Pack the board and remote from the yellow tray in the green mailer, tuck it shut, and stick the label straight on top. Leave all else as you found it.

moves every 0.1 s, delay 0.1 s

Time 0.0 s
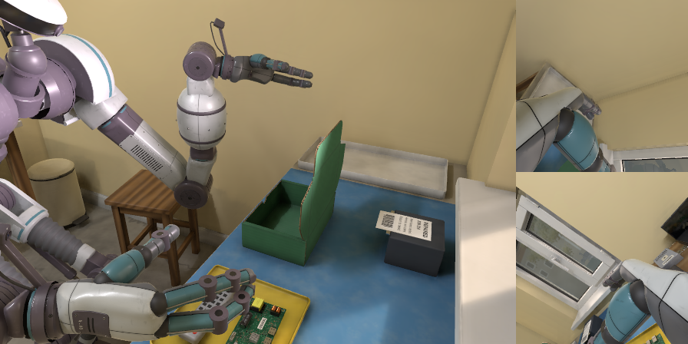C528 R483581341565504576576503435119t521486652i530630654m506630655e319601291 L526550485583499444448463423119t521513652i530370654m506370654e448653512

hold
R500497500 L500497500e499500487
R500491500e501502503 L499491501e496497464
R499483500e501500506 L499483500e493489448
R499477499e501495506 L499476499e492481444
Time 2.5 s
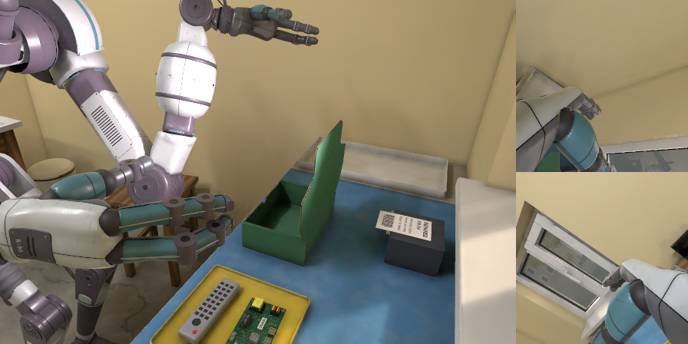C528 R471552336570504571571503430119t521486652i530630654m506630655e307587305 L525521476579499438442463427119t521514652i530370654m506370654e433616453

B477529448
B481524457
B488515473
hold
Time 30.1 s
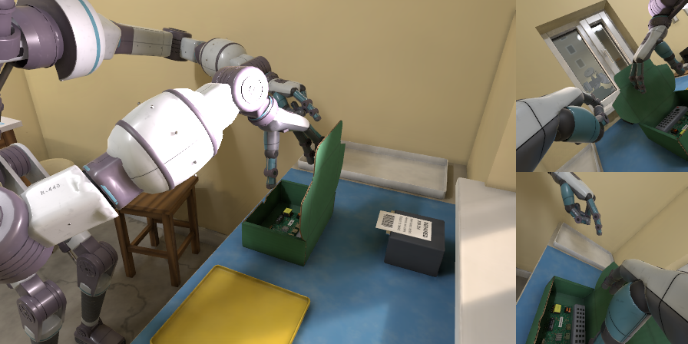C528 R521592434518598497581487557109t522490653i530620655m506618654e409581352 L535591502541582460442558558000t545404617i540364650m507450580e420554621

R491470501510520503500t500509501i500490500m500489500 L502500497
R493470500510519503500t500509500i500490500m500489500 L504500493
R497475499508516503500t500509500i500490500m500489500 L506500489e513492495
R501481498506513502500t500510500i500490500m500489500 L507500489501499501500e515490494
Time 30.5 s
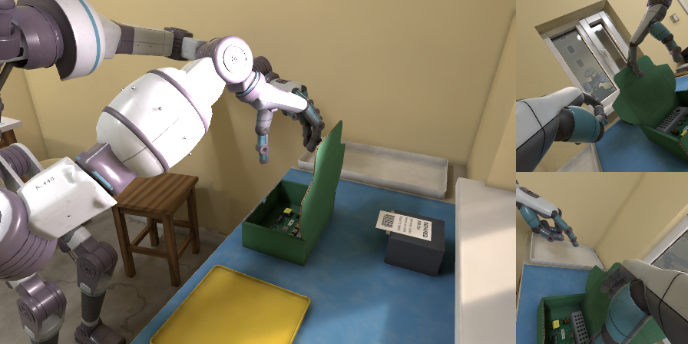C528 R518580435514599507594484532083t522502654i530608655m506604655e410581353 L537591499541582460442557558000t545404617i540364650m507450580e423552620

R503484497505511502500t500510500i500489500m500489500 L508500489e514493494
R504484497505511502500t500509500i500489500m500489500 L508500489
R506483496506511502500t500509500i500489500m500489500 L508500488
R507483496506511502500t500509500i500489500m500489500 L508500487
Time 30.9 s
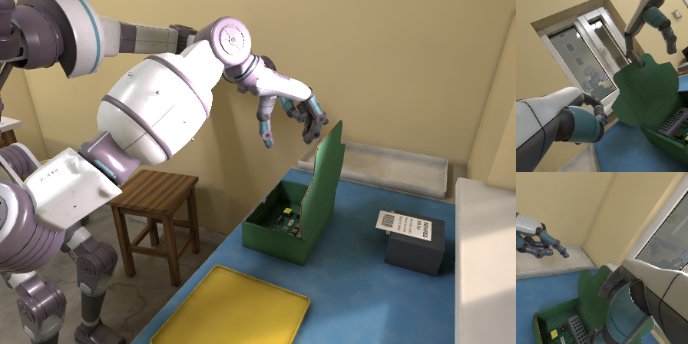C528 R520573434513598513598485515058t522513654i529594655m506590655e412579355 L540591495540583461441556558000t545404617i540364650m507450580e429552617

R508482496506512502500t500510500i500489500m500495500e508491504 L509500486e509528488
R512480494507515502500t500510500i500494500m500496500 L511500483501500500500e511532485
R516479492509518503500t500511500i500495500 L512500479e514536480
R521484491510520503500t500511500 L514499476
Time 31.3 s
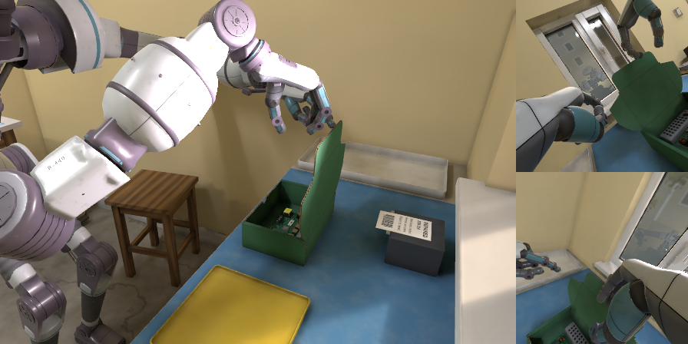C528 R524565432512597521599489492037t522525654i529584655m506583655e416575358 L544591488540583461441556558000t545404617i540364650m507450580e433564611

R525490490510520503500t500505499i500495499m500498499 L515501476500500501500
R527494489509519503500i500499500m500499500 L515500477
R527497489508518503500t500502500m500501500 L513499479501500500500
R522499492506515502500m500501500 L509499484
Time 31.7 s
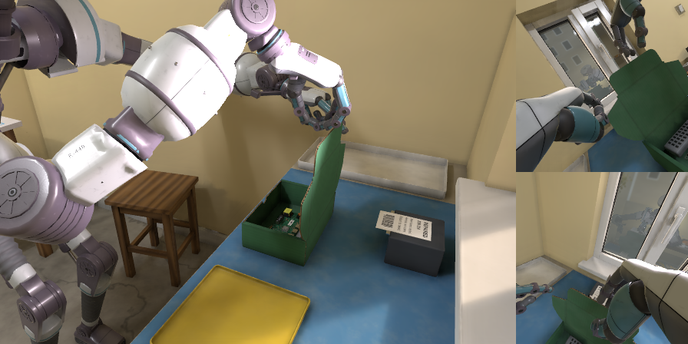C528 R535562428514594531594497465030t522531653i529581655m506582654e421573365 L550591478539584462440554559000t545404617i540364650m507450580e441576601

R515500495504510501500 L506499489
R507500498502505500500 L503500495
L501500498
hold
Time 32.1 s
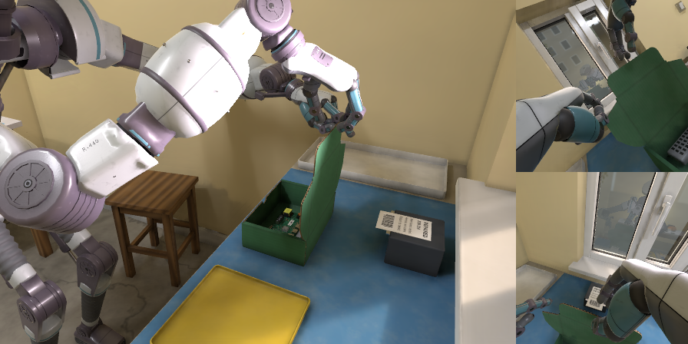C528 R539562427516593534590500456028t522533654i529582655m506582654e423572368 L552591475539584462440554559000t545404617i540364650m507450580e443578598

hold
R500509499t499503500i500498500m500499501
R500519499t499506500i500494500m500496501
R499532498t500506500m500495500e490517496
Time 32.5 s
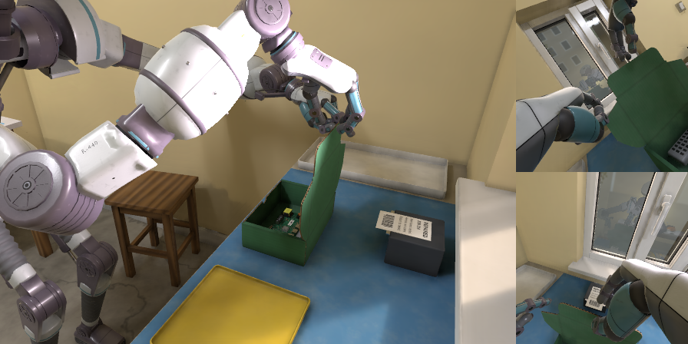C528 R539565426516593533590500456024t521536654i529579655m506581655e422575367 L552591475539584462440554559000t545404617i540364650m507450580e443578598

R499538498t500506500i500494500m500494500e488520495
R499540498t500506500i500494500m500494500e487522497
R500536499t500506500i500494500m500494500e489521499
R501524498t500506499i500493499m500494499e493513499
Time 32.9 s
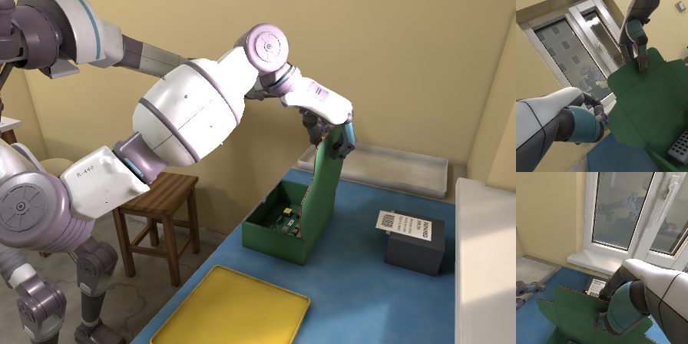C528 R539579426516593533590500456011t521542654i529573655m506575655e418581366 L552591475539584462440554559000t545404617i540364650m507450580e443578598

R502512498t500506499i500493499m500494499
R503503498t500505500m500495500 L502501499
R503501499t500499500i501500500m500495500 L504505497
R504501499t500501500i500499500m500501500 L509513494
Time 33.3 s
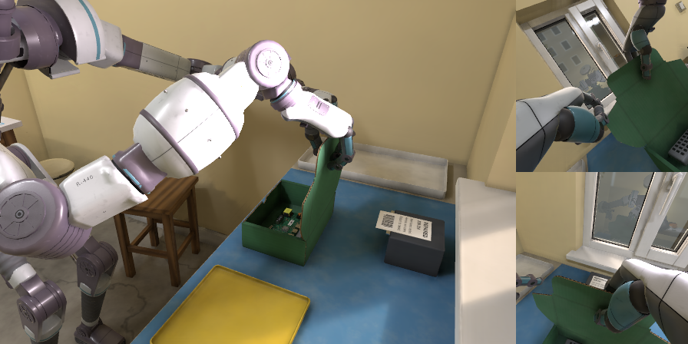C528 R540583425517593533590500456001t522546654i530567655m506567655e416584366 L553592475539584462440555559000t545404617i540364650m507450580e443579597

R504501499t501510496i500493497m500499498 L512519492500499501500
R503502499t502521492i499487495m500496497 L511523491
R502504499t503526490i499483493m501493497 L506522494
R501505499 L498516501499500499500
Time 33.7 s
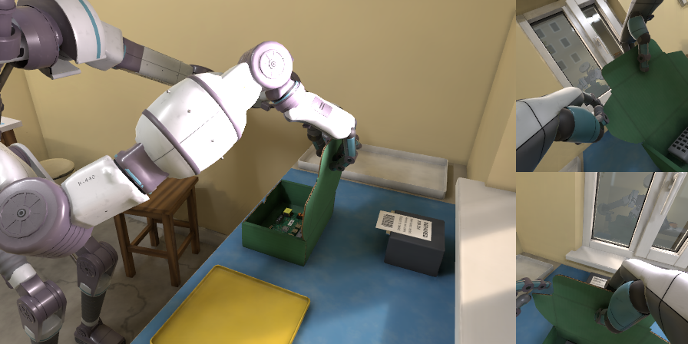C528 R541584424517593533590500456000t522549653i529566654m506567653e417584366 L557600472538584462439554558000t545404617i540364650m507450580e445585592

R500507500t503523491 L491509508
Rm500494497 L485505511499500498500
R500508500 L481505510498500498500
L480509506496500497500i500503501
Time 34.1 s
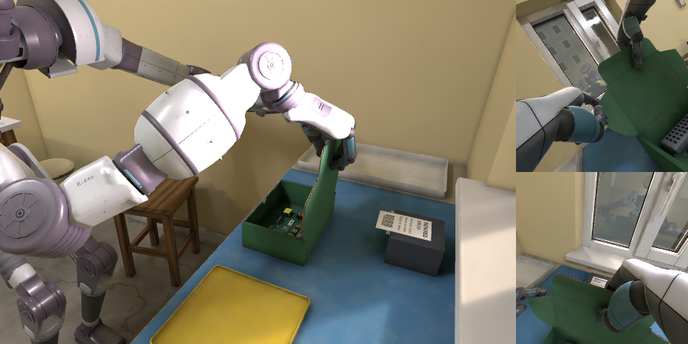C528 R541584425517593533590499456000t522549653i529566654m506566653e417584366 L552602475540583461440556557000t545404617i540361648m507450580e441585595

L480512501495500496500
L478517495495501494500i501505502
L478519491494500493500i501505502
L480520486493499492500i502505502
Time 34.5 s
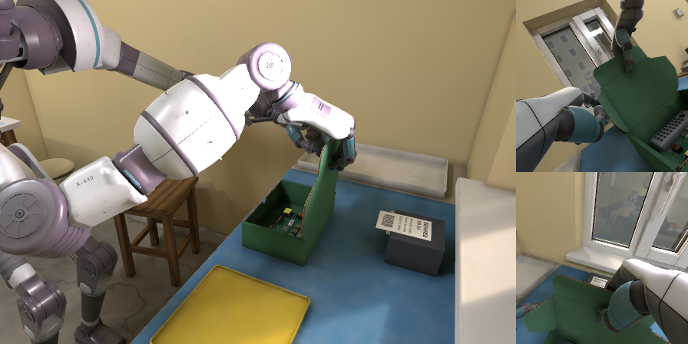C528 R541584425517593534590499456000t522549653i529566654m506566653e416584366 L543607474547576455445565552000t545404617i539364649m507450580e428595598

L483520482493497492500
L486517477494495492500
L489515473495493494500
L495510470497493496500i503501500
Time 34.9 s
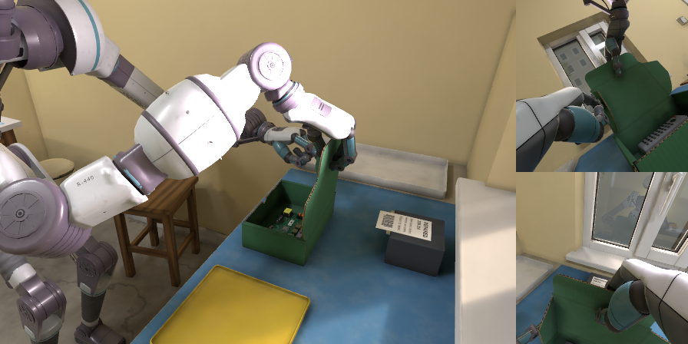C528 R541584425517593533590499456000t522549653i529566654m506566653e416584366 L537614466557566451449575542000t545404617i539366650m507450580e414620583

L500507469499494497500i503500500
L504503474500496498500
L505502480501497499500i502498499
L499499486501497500500i501498499
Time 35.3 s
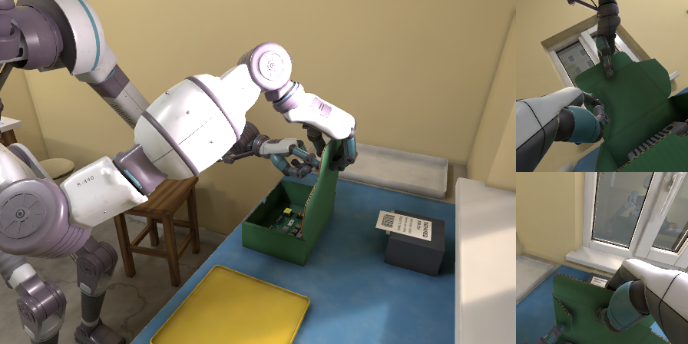C528 R541584425517593533590499456000t522549653i529566654m506566653e417584366 L538616456562564455448577538000t545404617i541367651m507450580e410633565

L489498488501497501500i501497499
L480496484502496502500i500497499
L476493476502496504500i500497499
L473490463503496505500
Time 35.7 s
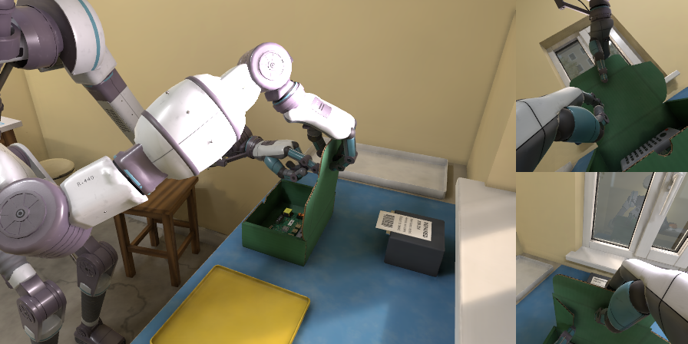C528 R541584425517593533590499456000t522549653i529566654m506566653e416584366 L530614449562567459444575536000t545404617i541364649m507450580e404640553

L473488455504497506500i499500500
L473488450505497507500
L473486450504497507500
L474483450504497507500e512502448
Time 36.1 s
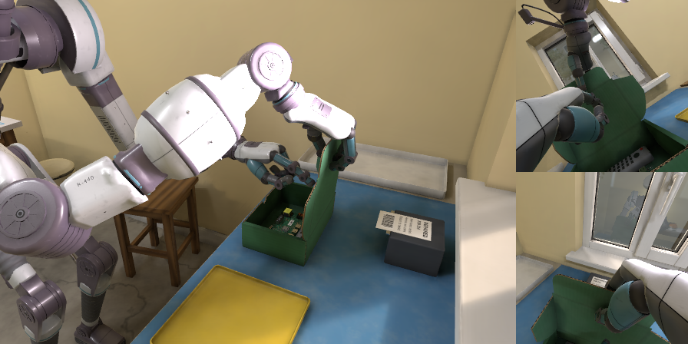C528 R541584425517593533590499456000t522549653i529566654m506566653e416584366 L519609430557574465436567538000t545404617i541364649m507450580e402646530

L477478452504498507500e534492467
L484471456505498507500e551483473
L491467460504498507500e559476473
L500469468503498506500e550476471
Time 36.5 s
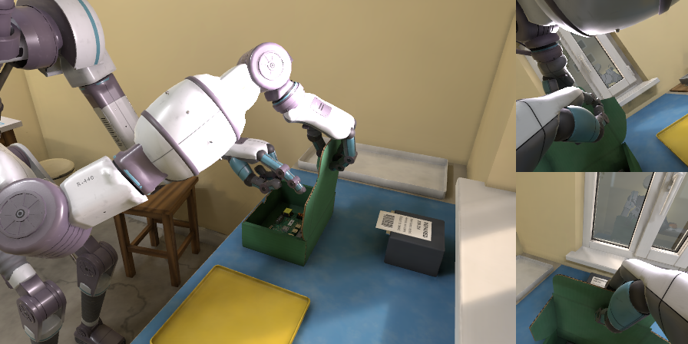C528 R541584425517593533590499456000t522549653i529566654m506566653e416584366 L511598411551581472429559539000t545404617i541364649m507450580e419641516

L506477478503499505500
L505488488
hold
L501501500
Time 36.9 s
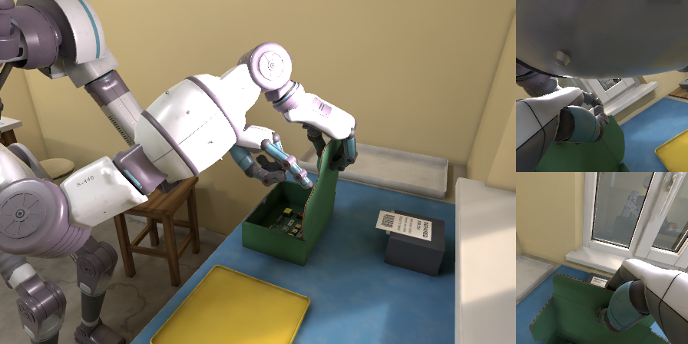C528 R541584425517593534590499456000t522549653i529566654m506566653e416584367 L512592405548584474426555540000t545404617i541364649m507450580e428636509

hold
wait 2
L502502500
L503503500
hold
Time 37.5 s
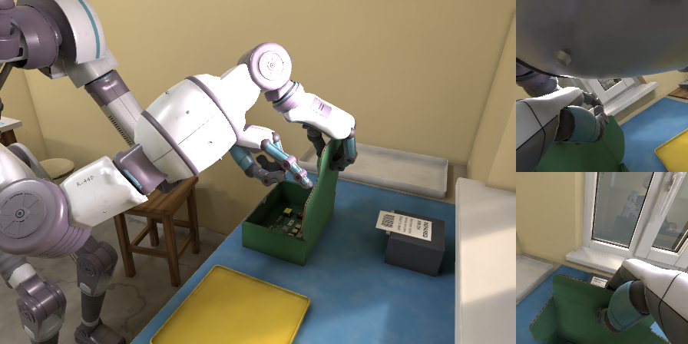C528 R541584425517593533590499456000t522549653i529566654m506566653e416584366 L512592406548584474426555540000t545404617i541364649m507450580e428636509

hold
hold
Rt502523491m500495498 L507505496
R501507500 L513510493
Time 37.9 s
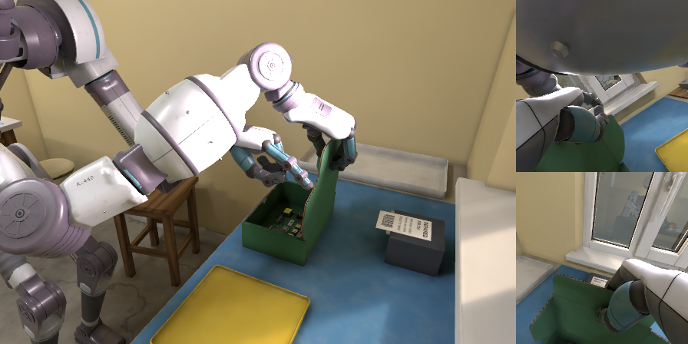C528 R541584425517593533590499456000t522549653i529566654m506566653e416584366 L513593405548584474426555540000t545404617i541364649m507450580e428636509

L519517492500500501500
L520523493
L516524496
L508521498e496503508
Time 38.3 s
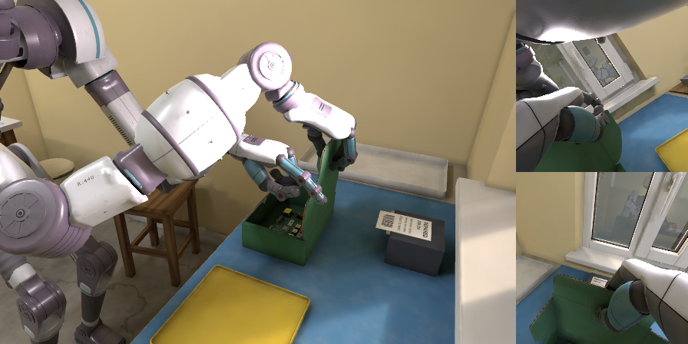C528 R541584425517593533590499456000t522549653i529566654m506566653e417584367 L520601402547584474426554540000t545404617i541364649m507450580e428636509

L496513500500499499500e499501513
L486507501499498499500e501500515
L480505503499496498500e492504512
L479506505498495496500
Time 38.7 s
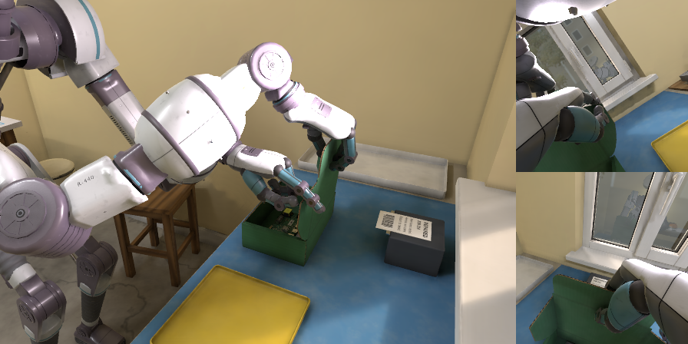C528 R541584425517593533590499456000t522549653i529566654m506566653e416584367 L516604403550583475425555537000t545404617i541361648m507450580e427637514

R501507499 L480510508498494495500i499504502
L482513511498494494500i499505502
L486517516497492493500i499506503
L491520520497492491500i499507503
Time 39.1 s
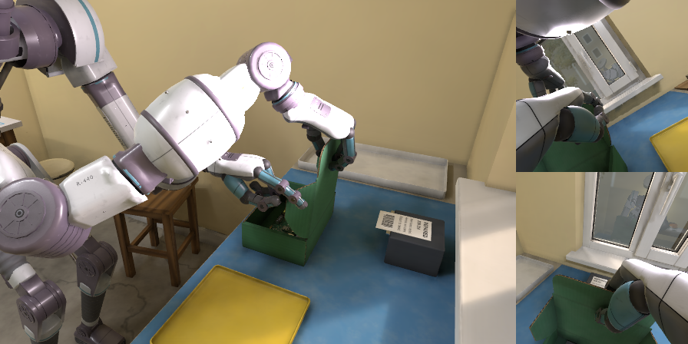C528 R541584425517593534590499456000t522549653i529566654m506566653e416584367 L509607407557579477427562530000t545404617i541361648m507450580e418641515

L498521523497494490500
L505520524496498490500i498503501e468509526
L513518524497501491500e478505529
L518515523498503493500
